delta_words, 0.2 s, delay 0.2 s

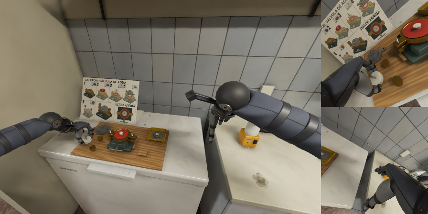R 202 332 379, 0 100 0, 40 0 91, 96, tips 15 -12 123, 21 106 124, 4 106 125, -13 107 122, -28 104 102. L -397 501 498, 0 100 0, -18 0 -98, 38, tips 15 -18 125, 24 -71 125, 6 -71 125, -10 -41 57, -22 -41 52. Base. Camera 554, 0 52 86, 100 0 0

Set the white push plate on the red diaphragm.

R right 0 L right 47 up 44 away 2 tipaway 0 close 15t500492499i499504500m500504499r500499499l500500500 B500500500
